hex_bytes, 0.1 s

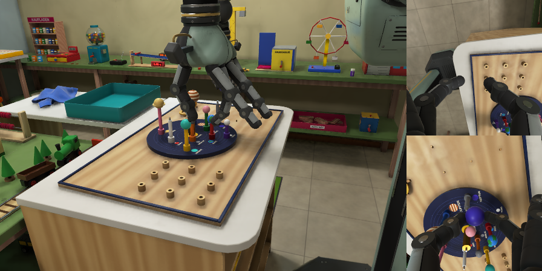R 58 270 1049, 3 100 -2, 78 -4 -62, 23, tips 0 -20 145, 23 86 142, 0 21 146, -23 80 144. L -4 183 514, 0 100 0, -86 0 51, 27, tips 0 23 145, 23 -103 129, 0 -22 146, -23 -103 129. Base. Camera 435, -1 40 92, 100 3 0

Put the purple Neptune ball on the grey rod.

7CB7D4803800800800EF68008008008008008008008008008008008008047FE801800800800C6F800800800800800800800800800800800800800800800
